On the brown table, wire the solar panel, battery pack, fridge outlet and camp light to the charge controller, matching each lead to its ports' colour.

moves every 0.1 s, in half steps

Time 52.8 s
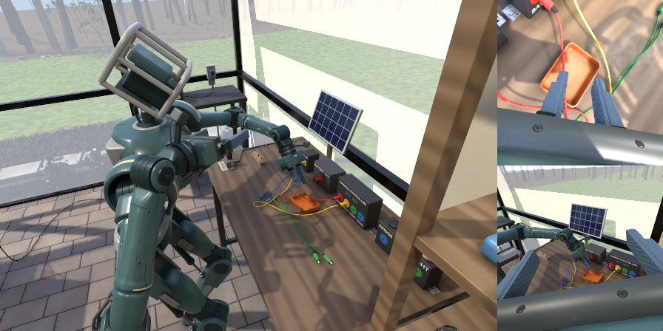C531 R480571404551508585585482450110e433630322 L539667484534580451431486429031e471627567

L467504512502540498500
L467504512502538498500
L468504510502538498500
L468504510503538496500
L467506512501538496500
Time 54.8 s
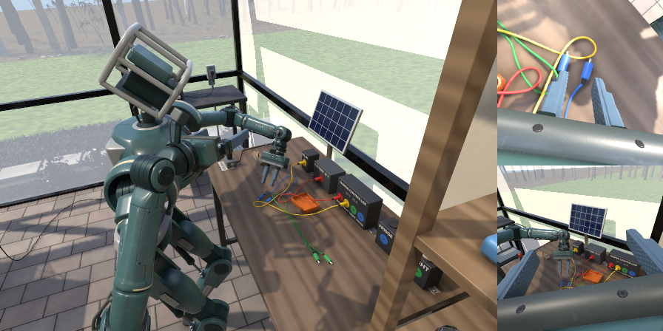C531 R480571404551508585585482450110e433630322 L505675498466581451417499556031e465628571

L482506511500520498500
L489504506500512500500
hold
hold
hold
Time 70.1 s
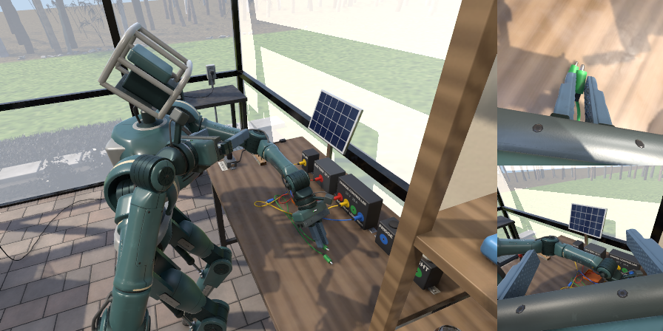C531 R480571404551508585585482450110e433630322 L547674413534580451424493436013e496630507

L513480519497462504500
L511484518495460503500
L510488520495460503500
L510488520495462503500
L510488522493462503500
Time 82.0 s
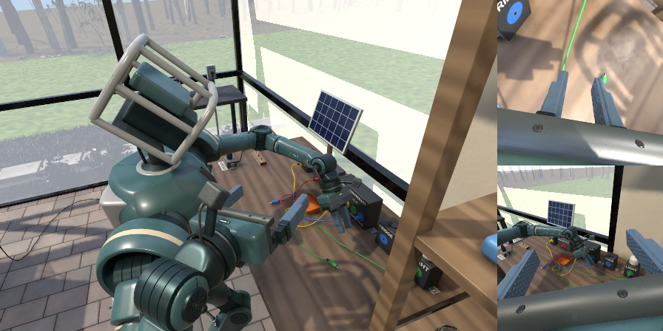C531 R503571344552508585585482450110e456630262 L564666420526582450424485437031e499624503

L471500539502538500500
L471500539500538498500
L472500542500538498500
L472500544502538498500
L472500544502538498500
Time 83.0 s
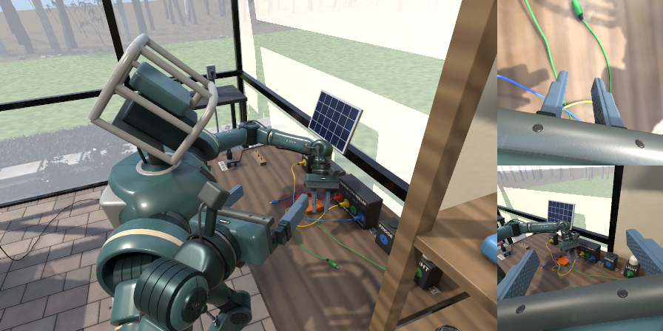C531 R503571344552508585585482450110e456630262 L549666443492583445400491500031e489622512

L474504542500536498500
L474504542500538498500
L472504540500538500500e495490505
L470506543500538500500
L469506547498536498500
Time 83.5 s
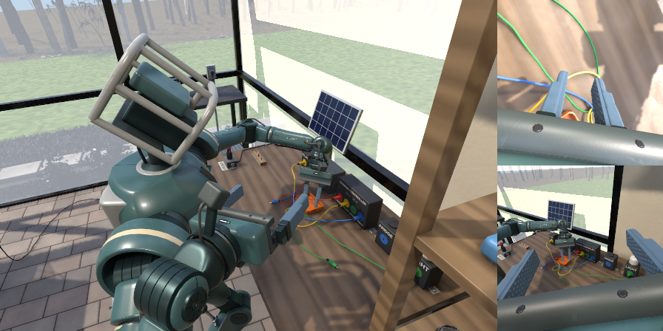C531 R503571344552508585585482450110e456630262 L541668454475583451406492534031e487621514

L469508549498536498500
L469508547498538498500
L469510547498538498500
L467510545498538500500
L467512545498538500500
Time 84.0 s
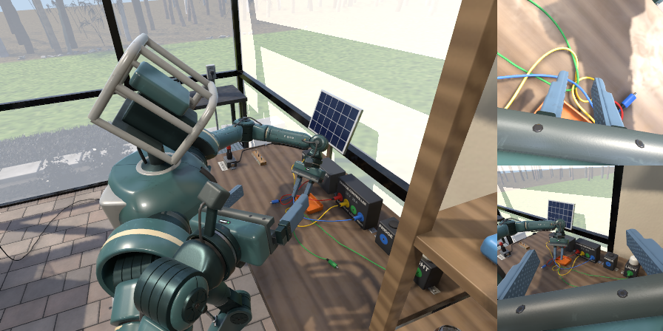C531 R503571344552508585585482450110e456630262 L533670466462583460423496564031e484621516

L470512543498538498500
L470512543498536498500
L470512543498536500500
L470512543498538500500
L470512543498538500500
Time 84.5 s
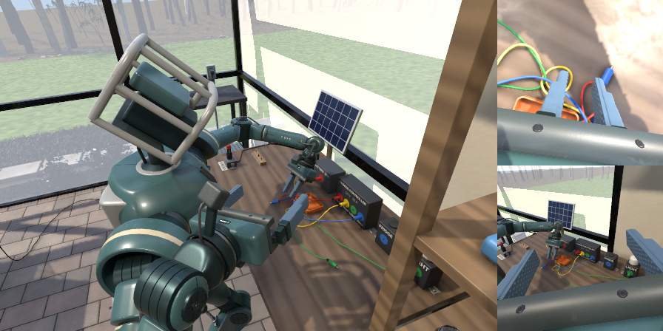C531 R503571344552508585585482450110e456630262 L525673478452584473449498586031e481620518

L470512541498536500500
L474512540498532500500
L481508529498524500500
L486506520500518500500
hold
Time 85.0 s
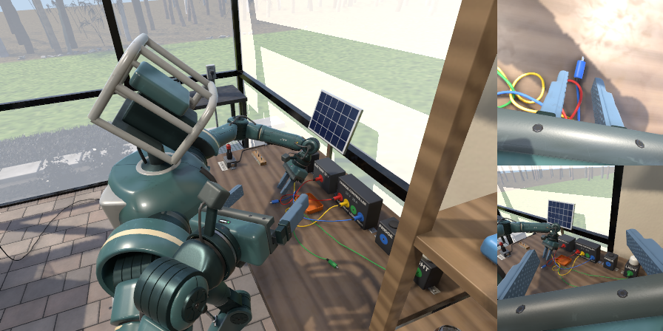C531 R503571344552508585585482450110e456630262 L519676487447584485473500596031e478620519

L499500504500502500500
L500500500
hold
L498502498
L489514494
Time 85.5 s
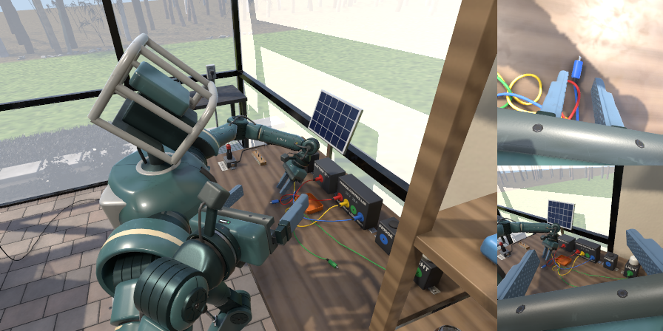C531 R503571344552508585585482450110e456630262 L518676487447584486474500596031e477620519

L479528490500502500500
L475538489
L479542492
L487540496
L494534497500500500469
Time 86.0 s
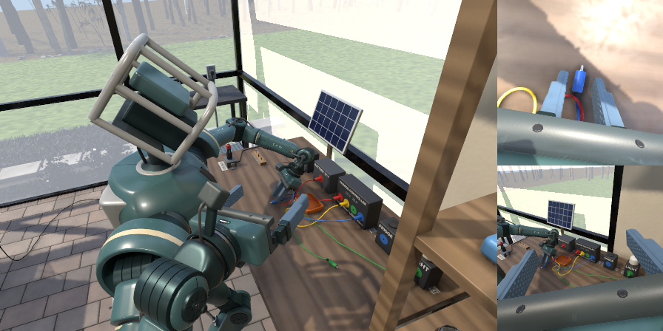C531 R503571344552508585585482450110e456630262 L513686485447584486475500597031e475622520

L500522498
L502510500
hold
hold
hold
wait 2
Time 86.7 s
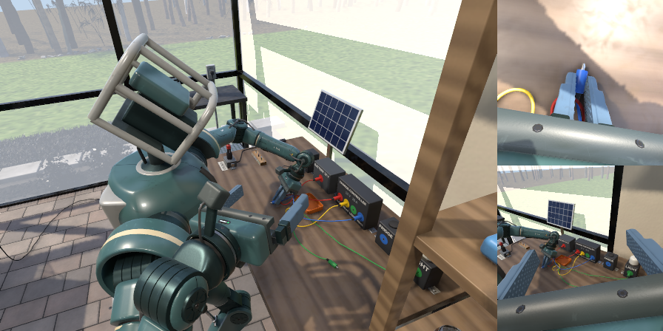C531 R503571344552508585585482450110e456630262 L513688485447584486475500597012e476623520

L490490508
L483480515500498498500
L482474521500490498500
L484474523500478500500
L485470526498470502500
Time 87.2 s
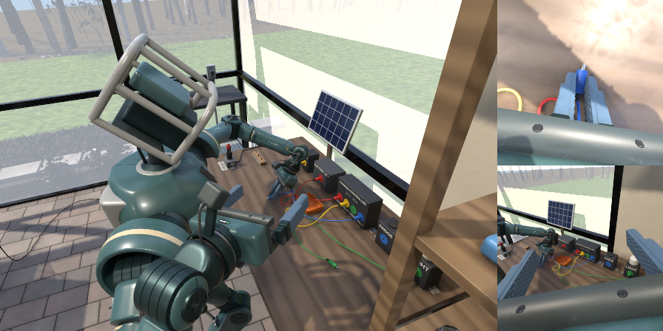C531 R503571344552508585585482450110e456630262 L510684489449584482467500594012e469619523

L488466524500466502500
L493464517500464500500
L497462508500464500500
L502460500500464500500
L505458497500464500500
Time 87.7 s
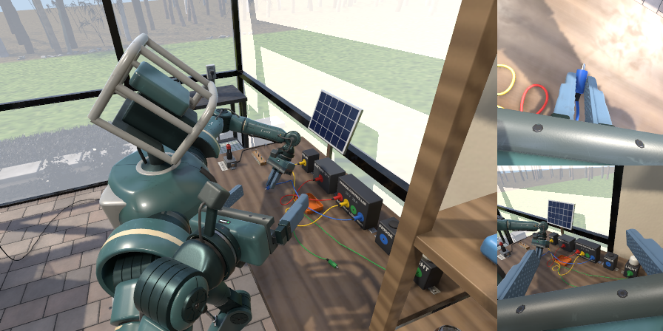C531 R503571344552508585585482450110e456630262 L508674493457584467439500579012e460613526

L507460495500466500500
L507462495500470500500
L507472497500476500500
L505480497500484500500
L502490498500492500500
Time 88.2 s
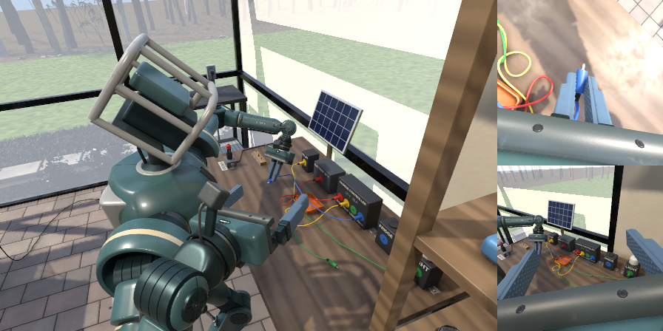C531 R503571344552508585585482450110e456630262 L510665492467584457421500562012e455609527

hold
hold
hold
hold
L506500491500494500500
L513502482500486500500
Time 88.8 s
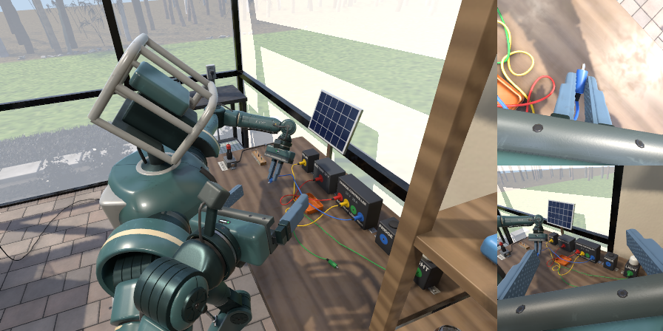C531 R503571344552508585585482450110e456630262 L511665490468584456419500558012e455609527

L524502470502476502500
L531502461502470502500
L537502454502466502500
L539502452502462502500
L539502450502462502500
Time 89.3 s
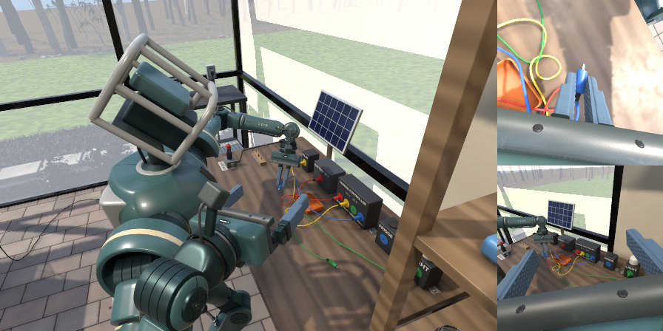C531 R503571344552508585585482450110e456630262 L520665479480584449405497532012e458611526

L539502452502462502500
L541502451502462502500
L541502451500462502500
L543502451500462502500e521502496
L541502453500462502500
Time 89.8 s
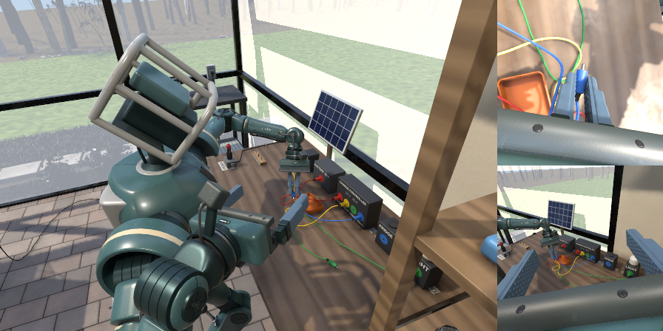C531 R503571344552508585585482450110e456630262 L531666466496584445400494498012e463613525

L539500454500462502500
L536502456499462504500
L536500458499462504500
L538500458500462502500
L538500456500462502500
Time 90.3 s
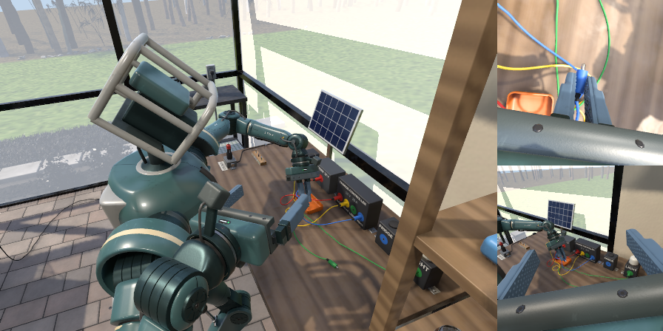C531 R503571344552508585585482450110e456630262 L541666455512583446407490464012e469615523

L538500456499462504500
L538500456499462504500
L538500458498462502500
L538502458498462502500
L538502460498462502500
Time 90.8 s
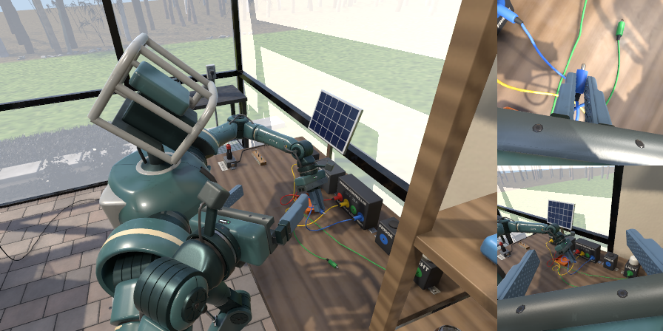C531 R503571344552508585585482450110e456630262 L551666443527583451425487435012e478618519

L536504460498462502500
L535504462498462502500
L538504458498460502500
L540506458498460502500e549510466
L540508456498462500500e550512462
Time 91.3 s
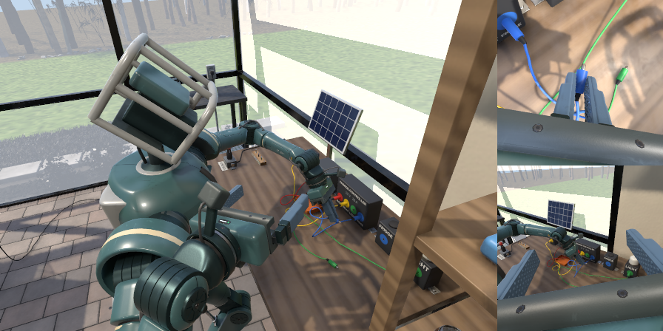C531 R503571344552508585585482450110e456630262 L561668432541583462452484414012e489622512

L538510456496462499500e548516458
L536512456496462501500
L536514458496462501500
L536514460496462499500
L535516462496462499500
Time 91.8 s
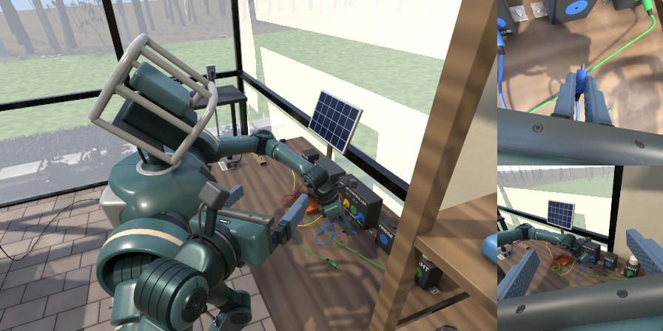C531 R503571344552508585585482450110e456630262 L571671421551582475484480403012e502627500

L535514466496462499500
L536514472496462499500
L538516478496462499500
L541518485496462499500
L543520498498464500500
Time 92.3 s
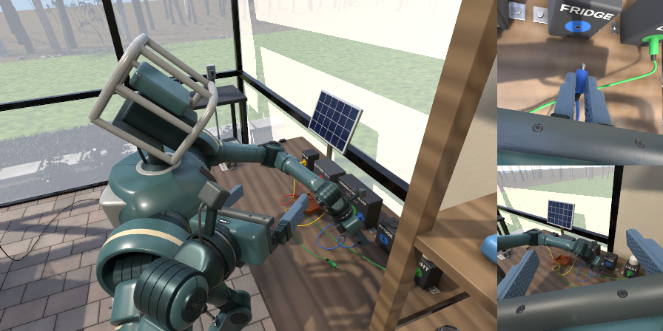C531 R503571344552508585585482450110e456630262 L581676415557582491518477404012e510632485

L541520509498466498500
L532516514498474498500
L522510512498484500500
L511504506498492500500
hold
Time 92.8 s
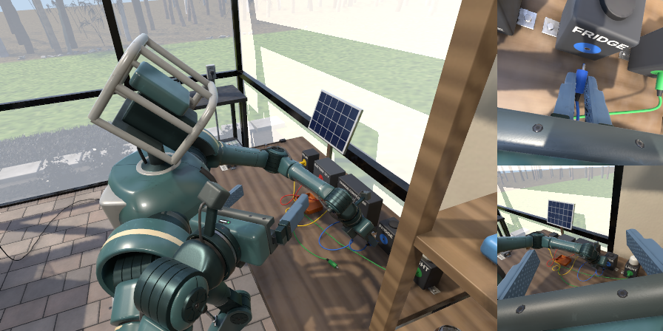C531 R503571344552508585585482450110e456630262 L587679417558581499534475409012e512634479

hold
hold
L502500500
L504498503
L508498503500498500500
L509498504
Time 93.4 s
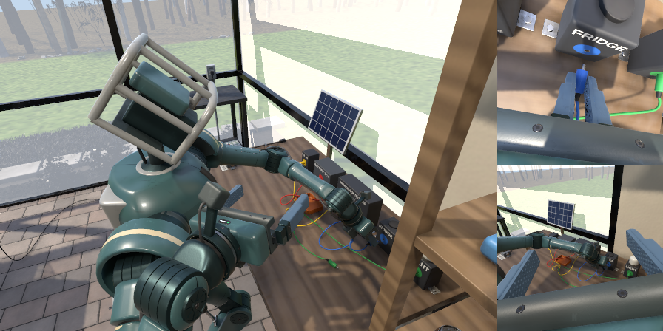C531 R503571344552508585585482450110e456630262 L588679418558581500534475409012e512634479

L508498501500498500500
L508498501500498500500e505490497
L508498503
L509498504
L508500503
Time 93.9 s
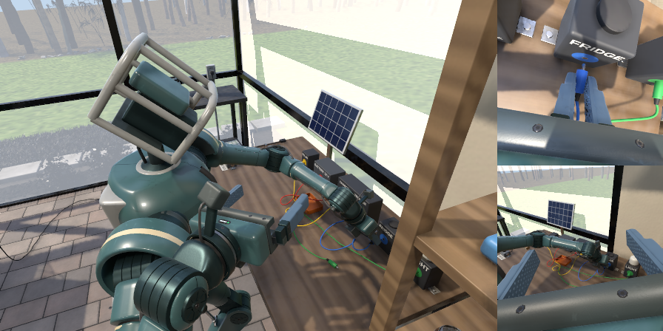C531 R503571344552508585585482450110e456630262 L590679418558581500536475410012e513633478

L509500504
L509500504500498500500
L509500504
L511500506
L513498508502500498500
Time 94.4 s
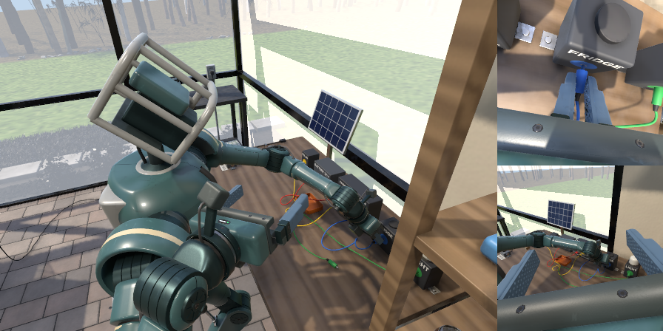C531 R503571344552508585585482450110e456630262 L592679419558582501536475410012e514633477

L514498511503498496500
L516498511
L518498513503496494500
L521498516
L525498517
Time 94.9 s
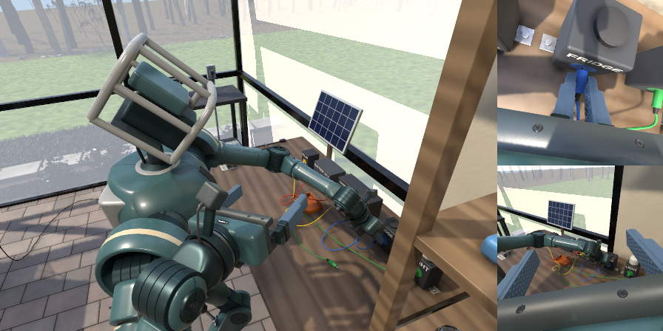C531 R503571344552508585585482450110e456630262 L593679419558582502537476410012e514632476

hold
hold
hold
L507498507501498496500
L500500500500500498500
L498500498500500500500
